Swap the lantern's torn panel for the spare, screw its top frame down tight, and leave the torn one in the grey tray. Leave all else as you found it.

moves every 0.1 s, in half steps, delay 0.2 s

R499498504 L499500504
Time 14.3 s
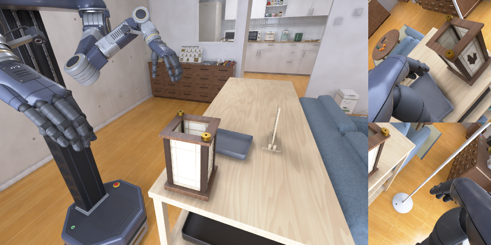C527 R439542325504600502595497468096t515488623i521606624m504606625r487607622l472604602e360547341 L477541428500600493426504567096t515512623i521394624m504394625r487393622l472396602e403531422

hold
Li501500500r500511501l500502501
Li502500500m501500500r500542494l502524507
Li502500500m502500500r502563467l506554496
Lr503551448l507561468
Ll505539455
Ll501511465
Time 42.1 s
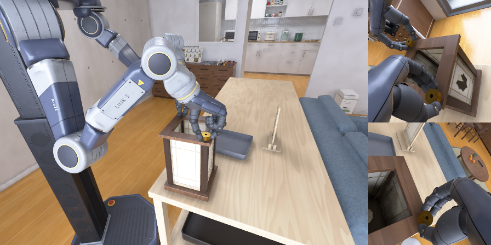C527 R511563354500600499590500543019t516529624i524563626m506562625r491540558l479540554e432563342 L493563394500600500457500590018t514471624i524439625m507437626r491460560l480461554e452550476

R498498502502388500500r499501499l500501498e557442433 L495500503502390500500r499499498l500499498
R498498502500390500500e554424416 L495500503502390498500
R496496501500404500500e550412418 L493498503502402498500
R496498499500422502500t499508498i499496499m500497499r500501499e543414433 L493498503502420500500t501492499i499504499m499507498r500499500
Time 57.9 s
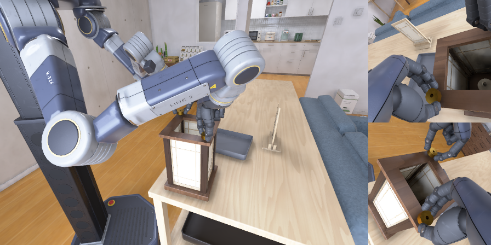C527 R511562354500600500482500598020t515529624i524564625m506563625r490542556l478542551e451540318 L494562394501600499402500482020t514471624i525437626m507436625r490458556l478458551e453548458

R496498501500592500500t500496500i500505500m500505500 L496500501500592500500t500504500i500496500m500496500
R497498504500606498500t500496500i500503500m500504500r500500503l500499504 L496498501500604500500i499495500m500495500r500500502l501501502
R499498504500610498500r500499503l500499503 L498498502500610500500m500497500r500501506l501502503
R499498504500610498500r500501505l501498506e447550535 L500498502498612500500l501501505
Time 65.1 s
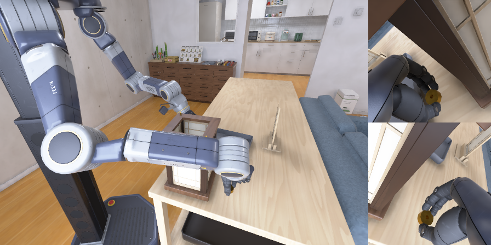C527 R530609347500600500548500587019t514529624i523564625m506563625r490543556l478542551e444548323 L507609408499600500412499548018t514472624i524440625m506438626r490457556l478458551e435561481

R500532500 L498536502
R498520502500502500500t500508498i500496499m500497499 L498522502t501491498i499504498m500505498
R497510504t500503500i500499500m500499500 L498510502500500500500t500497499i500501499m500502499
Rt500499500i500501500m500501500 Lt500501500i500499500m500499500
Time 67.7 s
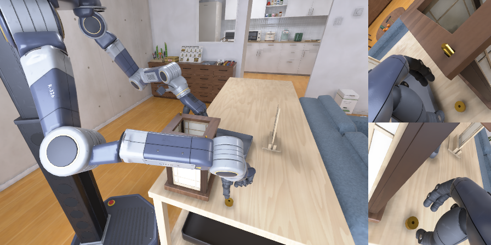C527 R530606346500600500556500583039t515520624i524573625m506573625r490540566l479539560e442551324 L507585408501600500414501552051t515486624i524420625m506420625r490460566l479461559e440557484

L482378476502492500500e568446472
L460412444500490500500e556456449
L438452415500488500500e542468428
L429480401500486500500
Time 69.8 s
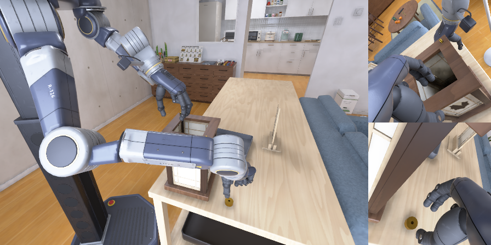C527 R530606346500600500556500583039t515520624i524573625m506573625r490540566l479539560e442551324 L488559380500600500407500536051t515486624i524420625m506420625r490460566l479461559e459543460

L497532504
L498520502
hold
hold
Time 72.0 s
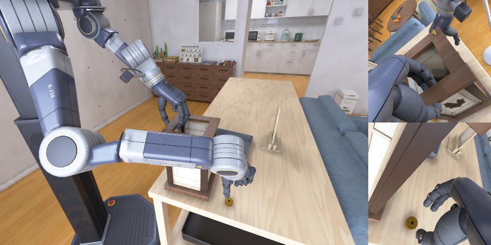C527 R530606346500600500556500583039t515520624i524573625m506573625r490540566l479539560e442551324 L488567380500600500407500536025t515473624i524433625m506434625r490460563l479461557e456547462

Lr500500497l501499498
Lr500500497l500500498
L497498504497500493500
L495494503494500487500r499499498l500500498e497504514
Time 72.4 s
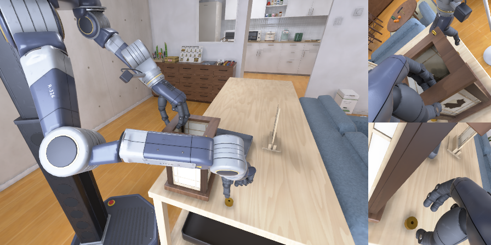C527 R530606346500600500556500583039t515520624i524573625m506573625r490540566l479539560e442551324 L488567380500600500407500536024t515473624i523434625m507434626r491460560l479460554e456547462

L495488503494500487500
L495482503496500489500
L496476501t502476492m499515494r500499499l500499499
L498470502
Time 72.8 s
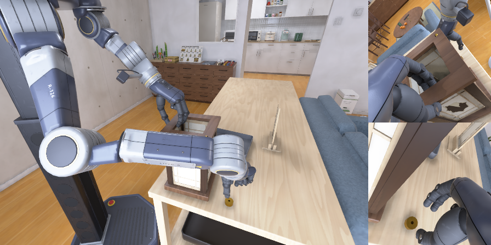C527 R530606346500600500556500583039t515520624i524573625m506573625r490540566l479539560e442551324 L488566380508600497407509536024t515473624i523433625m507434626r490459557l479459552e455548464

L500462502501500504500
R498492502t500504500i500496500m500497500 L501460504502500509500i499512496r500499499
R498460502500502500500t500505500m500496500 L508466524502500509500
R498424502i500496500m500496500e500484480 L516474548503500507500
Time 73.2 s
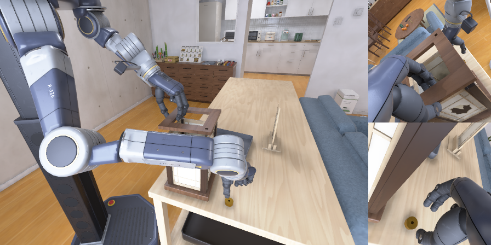C527 R530606346500600500556500583038t515520624i524573625m506573625r490540566l479539560e442551324 L488559380507600497407508536024t515473624i523433625m507434626r490458557l478459552e457546462

R498394502500504500500t500501500i500499500m500499500e503476470 L524480569
R498376502500504500500t501509498i500496499m500496499r500500498l500501498e510470469 L529488585
R498368502502504500500t500503500i500499500m500499500r499500500l500501500e518462471 L530492589
R495368503502506500500t501511498i499495499m500495499r500500498l500501498e522458471 L532492589
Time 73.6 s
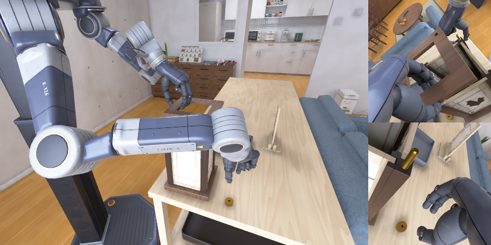C527 R530589346500600500558500582030t515524624i524569625m506570625r490540566l479539560e441548320 L492554391503600499407503536024t515473624i524434625m507434626r490458556l478459551e459544467

R488380510504512501500t499500500i500500501m500499500r500500501l500500501e515466476 L532492589
R476400518506522503500t499496501i500501501m500500501 L532492589
R451442536509542504500m500502501 L530490589
R427482556515562505500 L530492589e478504553
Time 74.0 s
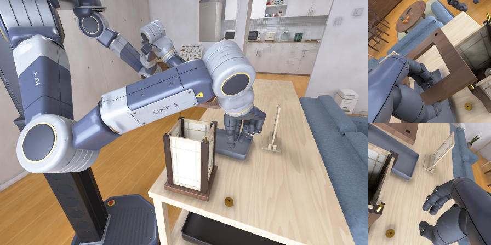C527 R529562348500600502564498577019t516532623i523566625m506566624r490540565l478539559e444540314 L500553411503600499407503536024t515473624i524434625m507434626r490458556l478459551e454548480

R417498566517570505500 L530492591
R415498566517570505500 L532490591
R417500566517570507500 L532492589
R417500566519572508500 L533492587
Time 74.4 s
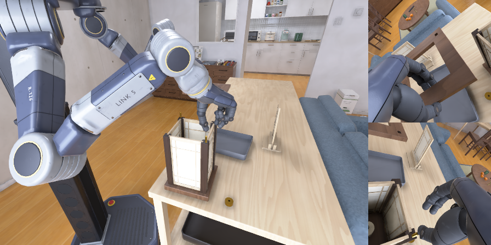C527 R514557359500599513591494541026t515526624i523567626m506568625r490540566l478539560e432550319 L507551430503600499407503536024t515473624i524434625m507434626r490458556l478459551e449549491

R417502564517572505500e444554604 L529494576
R418504560515568505500e443546620 L521494561
R437510543511548504500e445532620 L510496534
R468508529510528502500e454516626
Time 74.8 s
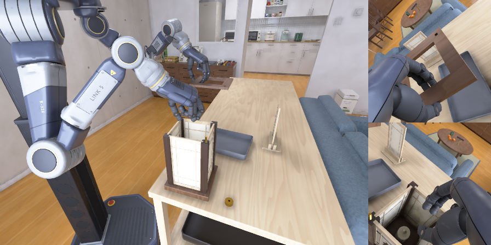C527 R496557373507597525599496487026t515526624i523567626m506568625r490540566l478539560e418564339 L514550448503600499407503536024t515473624i524434625m507434626r490458556l478459551e444549499

R482510519506520501500e452500650 L498498498m499516493r500499500l500500499
R479518512501512504500e453490622
R483516505e472492554
Re493498507
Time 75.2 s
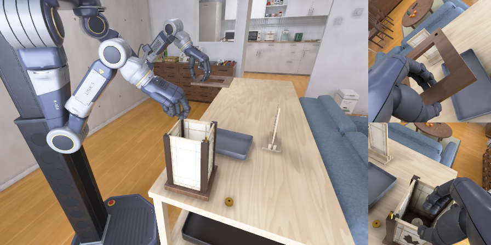C527 R489559379512595529594499465026t515526624i523567626m506568625r490540566l478539560e407568369 L515550450503600499407503536024t515473624i524434625m507434626r490457556l478458551e444549500

R496502497500500500500
hold
R498500500
hold
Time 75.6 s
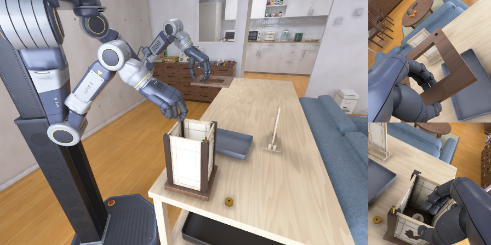C527 R488560379511595529593500464026t515526624i523567626m506568625r490540566l478539560e403567377 L515550450503600499407503536024t515473624i524434625m507434626r490457556l478459551e444549500

hold
R498510500
R498526500
R498538500
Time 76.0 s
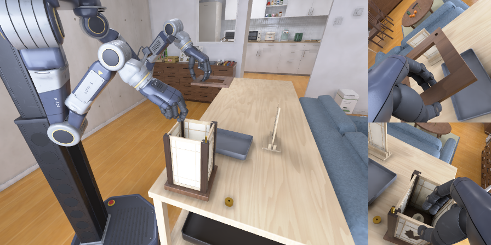C527 R488560380511595528593500464026t515526624i523567626m506568625r490540566l478539560e403567377 L515550450503600499407503536024t515473624i524434625m507434626r490457556l478459551e444549500

R496540499
R496540499
R498538500
R498526498
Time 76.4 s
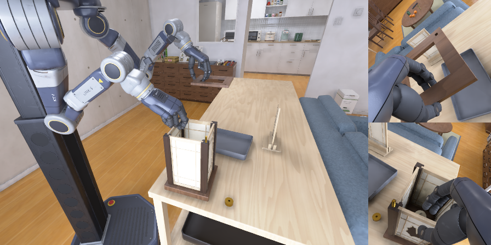C527 R488568380511595529593500464026t515526624i523567626m506568625r490540566l478539560e395563388 L515550450503600499407503536024t515473624i524434625m507434626r490457556l478459551e444549500

R496510497
hold
R498500500t500502500i500498500m500499500
Rt500506500i500494500m500495500
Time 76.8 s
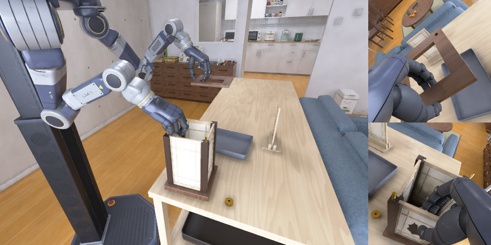C527 R488573380511595529593500464026t515526624i523567626m506568625r490540566l478539560e390560392 L515550450503600499407503536024t515473624i524434625m507434626r490457556l478459551e444549500

Ri500494500
Rt500505500i500493500m500495500
Rt500505500i500493500m500495500
Rt500505500i500493500m500495500
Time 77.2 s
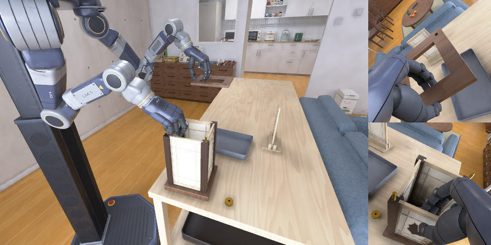C527 R488573380511595529593500464016t515531624i523562626m506563625r490540566l478539560e390560392 L515550450503600499407503536024t515473624i524434625m507434626r490457556l478459551e444549500

Rt500505500i500493499m500495500
Rt500505500i500494499m500495500
Rt500505500i500498499m500495500
Rt500500499m500495500
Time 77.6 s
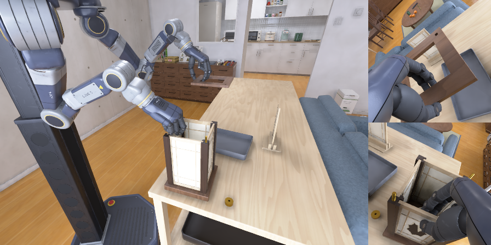C527 R488573380511595528593500464005t515537625i524555626m506557625r490540566l478539560e390560392 L515550450503600499407503536024t515473624i524434625m507434626r490457556l478459551e444549500

Rt500505498i499496499m500498499 Li499511497m498516492
Rt501512496i498492498m500496497r500500498l501500498
Rt502518494i498489497m499493496r500500497
R496490499t502519493i497489496m499492496l501500497
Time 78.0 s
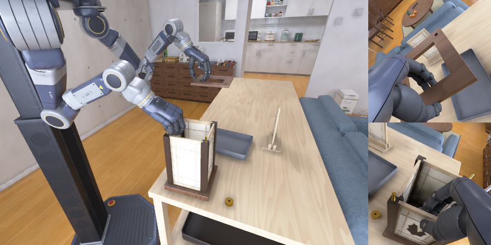C527 R488573379511595528593500464002t515537624i524554626m506555626r490541566l479539559e390560392 L515550450503600499407503536024t515473624i524434625m506434625r490457556l478459551e444549500

R498478500r500500497
R498460500r500500497l501500498e534522472
R498444500r500500497l500500498e552532449
R498444498
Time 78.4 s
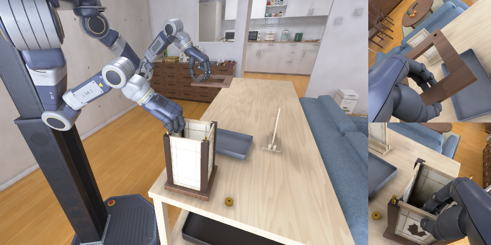C527 R488570380511595529593500464001t515538624i524554626m506555625r490540562l479539556e392561391 L515550450503600499407503536024t515473624i524434625m506434625r490457556l478459551e444549500

R498456498r500500497l500500498
R496464499
R496466499r500501497l500501498e571510336
R494470497e576492343
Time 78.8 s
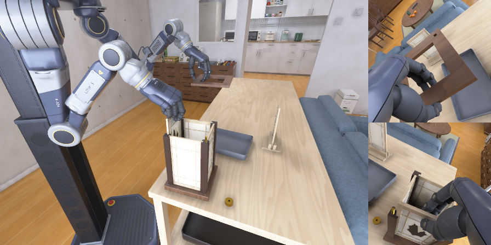C527 R489559380512595528593499464001t515538624i523554626m506555625r490540559l479539554e403567376 L515550450503600499407503536024t515473624i524434625m506434625r490457556l478459551e444549500

R496466497e578480386
R498462500r499501499l500501499e580474421
R498458502
R498456502
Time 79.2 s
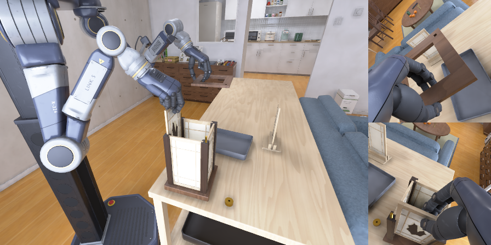C527 R488552379512595528593499464001t515538624i523554626m506555625r490541557l478540552e419567347 L515550450503600499407503536024t515473624i524434625m506434625r490457556l478459551e444549500

R500456502502498500500r500501499l500501499e582444428
R500454502e589408390
R496450497e588380386
R496444497e577376413
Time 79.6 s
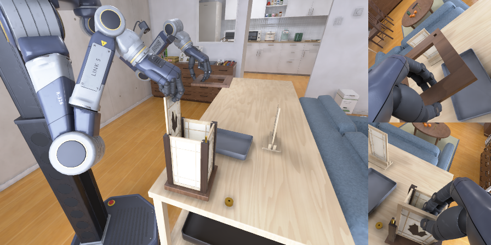C527 R488543380512595529593500465001t515538624i523554626m506555625r490542556l478542551e436558333 L515550450503600499407503536024t515473624i524434625m506434625r490457556l478459551e444549500

R496436499e565374437
R498422502500500500500e560362450
R498414502e548360462
R495420503e529378475
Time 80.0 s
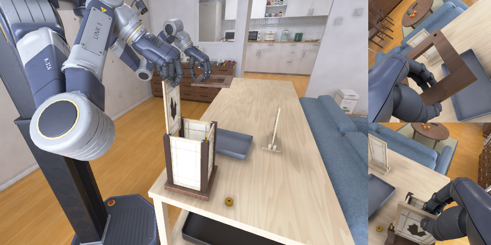C527 R488530379512595529593500464001t515538624i523554626m506555625r490542556l478542551e453532314 L515550450503600499407503536024t515473624i524434625m506434625r490457556l478459551e444549500

R495440503e510408481
R496470501e500454490
hold
R498500500
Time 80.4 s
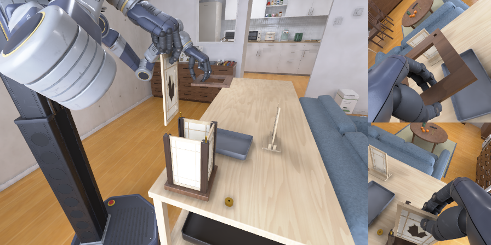C527 R488515380512595529593499464001t514538624i523554626m506555625r490542556l478542551e461506307 L515550450503600499407503536024t515473624i524434625m506434625r490457556l478459551e444549500

hold
B501502500
B506508500
Rt502517494r500501500 B514518500
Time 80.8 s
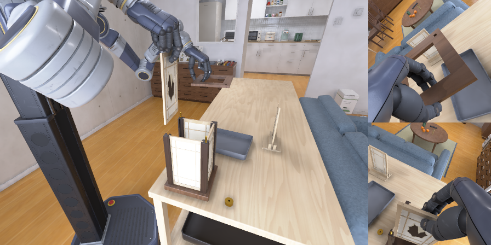C527 R488515379511595529593500464001t514538624i523554626m506555625r490542556l478542551e460505307 L515550450503600499407503536024t515473624i524434625m506434625r490457556l478459551e444549500

B521528500
B528537501
B533544501
Lt501476492 B536549500
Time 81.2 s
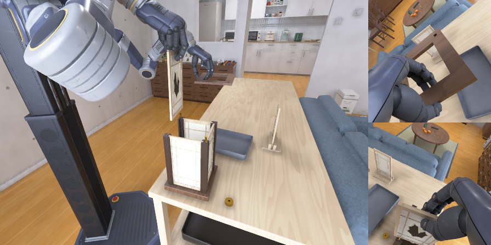C527 R493515388512595529593500464001t514538624i523554626m506555625r490543556l478542551e465504314 L520549459503600499407503536024t515473624i524434625m506434625r490457556l478459551e448549508

B537550500
B537549500
R492498497500500500500 B534545501
B529540501
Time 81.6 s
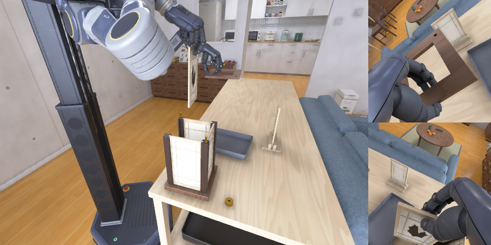C527 R508515413511595529593500465001t514538624i523554626m506555625r490543556l478542551e478505336 L534550483503600499407503536024t515473624i524434625m506435625r490457556l478459551e461549530

B524532500
R495498495 B517523500
B509512500
hold
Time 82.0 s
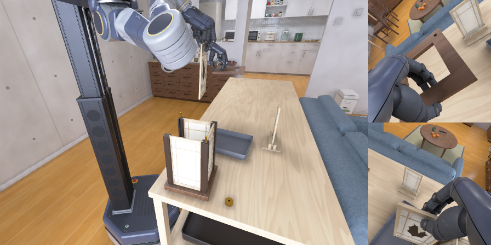C527 R518515431511595528594500465001t514538624i523554626m506555625r490543556l478542551e490504355 L545550501503600498407503536024t515473624i524434625m506435625r490457556l478459551e472549549

hold
hold
hold
hold
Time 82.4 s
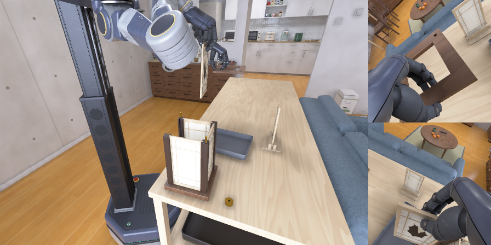C527 R518515431511595529594500465001t514538624i523554626m506555625r490543556l478542551e491505358 L545549501503600499407503536024t515474624i524434625m506435625r490457556l478459551e474549552

hold
hold
hold
hold
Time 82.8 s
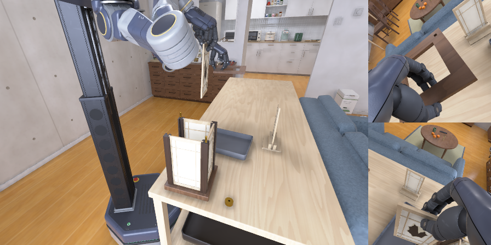C527 R519515432511595529594500465001t514538624i523554626m506555625r490543556l478542551e492505359 L546550502503600499407503536024t515474624i524434625m506435625r490457556l478459551e474549552

hold
R528508503504504511500e492488490
R556524504511508520500e481478484
R553558502512508525500e468488474
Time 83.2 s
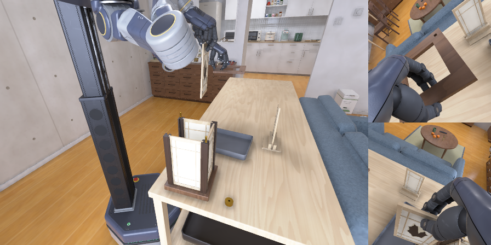C527 R520515431510595529594501465001t514538624i523554626m506555625r490543556l478542551e492505359 L545550502503600499407503536024t515474624i524434625m506435625r490457556l478459551e474549552

R535592498512508525500e466512477
R523608496514510525500e470544486
R521610498514510523500e478564500
R520610500512510523500e482568507
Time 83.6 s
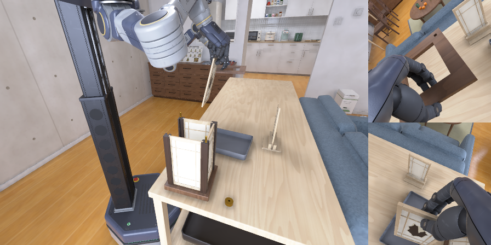C527 R530530432494593537589522460001t514538624i523554626m506555625r490543556l478542551e486503354 L545550502503600499407503536024t515474624i524434625m506435625r490457556l478459551e474549552

R520610500512510525500e485578517
R520610500512510525500e486574522
R520606500510508522500e488558520 Lt500476493i498512497m500515494
R516588499509506518500e495540517
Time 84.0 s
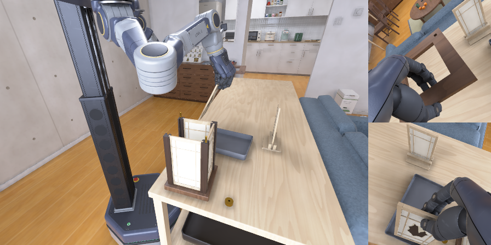C527 R534554432480586547580542457001t514538624i523554626m506555625r490543556l478542551e482518355 L545550502503600499407503536024t515474624i524434625m506435625r490457556l478459551e474549552

R510564500508506514500
R504534501503504507500
R500510502500502502500
Lt503475492i498510496
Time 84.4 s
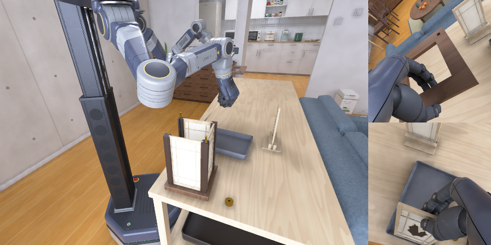C527 R537572432471579553571555456001t514538624i523554626m506555625r490543556l478542551e479528359 L545550502503600499407503536024t513474624i524435625m507435625r490457556l478459551e474549552

hold
R496500501
R493522503
R489544504
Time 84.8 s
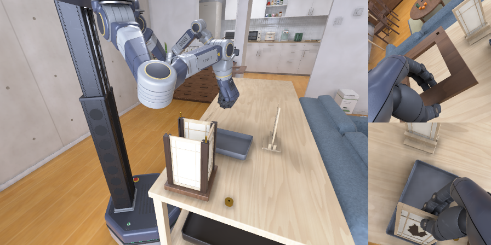C527 R538572432471580553571555456001t514538624i523554626m506555625r490543556l478542551e480529360 L545550502503600499407503536024t513474624i523435625m507435625r490457556l478459551e474549552

R489550504502502502500
R489544506
R489534504e495510505
R491522504t501513496i499492497m500494497 Lt504475492i499510497
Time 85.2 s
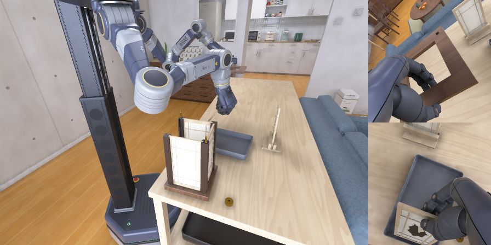C527 R536581433471579554570556456001t514538624i523554626m506555625r490543556l478542551e477533361 L545550502503600499407503536024t514474624i523435625m507435625r490457556l478459551e474549552

Rt500504499i500497499m500498499
R498502502t500499500i500501500m500501500
R500500500498498502500t500498500i500503500m500502500
R502502498495496503500t500501500i499500500m500500499
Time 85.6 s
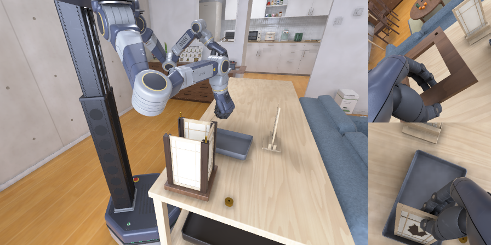C527 R535585434471579554570556456002t514537625i524554626m506555625r490543556l478542551e475535361 L545550502503600499407503536024t515474624i524435625m507435625r490457556l478459551e474549552

R511508496493494503500t500500499i499501500m500501500
R518516493493490505500t500497500i499503500m500504500
R522524490491488506500t501487499i500511498m500512500r500498503l501498502
R525528488488488508500t501496500i500505499m500503500r500497504l500499503
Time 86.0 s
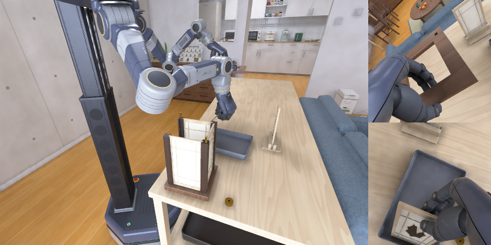C527 R537587433467580550570556456005t514536625i523556626m506557625r490543556l478542551e478534362 L545550502503600499407503536024t515474624i524435625m507435625r490457556l478459551e474549552

R525532488486486508500t501492500i501510500m500508500r500498507l501498506
R522536490486484508500t500498500i500505500m500503500l500500504
R522540492486486510500t500493500i500509500m500509500r500500504l500500502
R522542492486486508500t500498500i500502500m500502500r500500502l500500502e541490532
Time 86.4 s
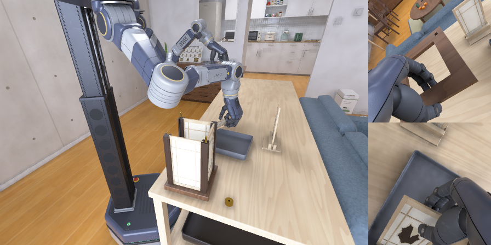C527 R542594430457582539571557459023t515527625i524566626m506565625r490540562l478540555e486532366 L545550502503600499407503536024t515474624i524435625m507435625r490457556l478459551e474549552

R518542491491490504500t500493500i500506500m500507500r500500502e527496527
R514542490496496501500t500497500i500503500m500503500r500500502e514506521
R509542494t500495500i500504500m500504500l500500501
R507542495
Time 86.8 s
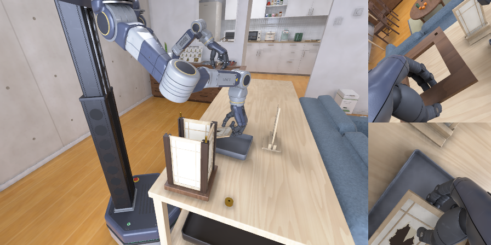C527 R546604428450582529571558460036t515522624i523572625m506572625r490540565l478540558e493530372 L545550502503600499407503536024t515474624i524435625m507435625r490457556l478459551e474549552

R505540495
R505536497i500501500l501499501
R504526499
R502518498
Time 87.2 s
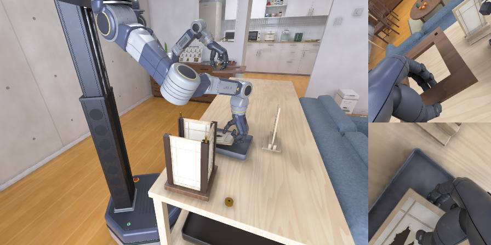C527 R548613426450582528571558460041t515518624i523575625m506575625r490540566l478540559e494534376 L545550502503600499407503536024t515474624i524435625m507435625r490457556l478459551e474549552

R505508497
R507502495
R509498494
R509498494
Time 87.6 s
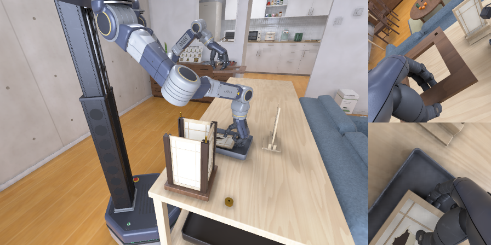C527 R550617426450582528572557460042t515518624i523575625m506575625r490540566l479539559e494535378 L545550502503600499407503536024t515474624i524435625m507435625r490457556l478459551e474549552

R509498494
R509498494
hold
hold
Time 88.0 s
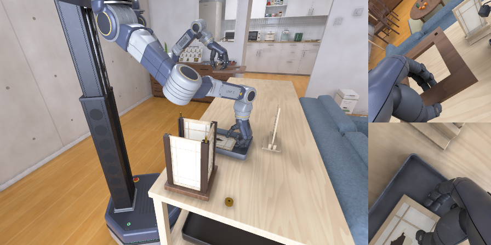C527 R552617424450582528572557460042t515518624i523575625m506575625r490540566l479539559e495535379 L545550502503600499407503536024t515474624i524435625m507435625r490457556l478459551e474549552

hold
R502466498e508482491
R507432495t500505500i500496500m500496500e510468481
R513412496499500494500i500495500m500495500e506464477
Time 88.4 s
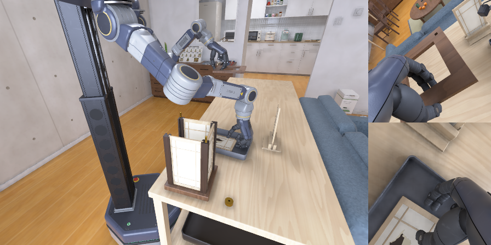C527 R553616424450582528572557460042t515518624i523575625m506575625r490540566l479539559e495535379 L545550502503600499407503536024t515474624i524435625m507435625r490457556l478459551e474549552

R516402499498500487500t500505500i500495500m500495500e503460472
R520388500499500482500t500502500i500498500m500499500e501458470
R524380500500502478500t500505499i500497499m500498499r500500499e500456469
R526376503501502474500t500503500i500497500m500498500r500499500e503452474
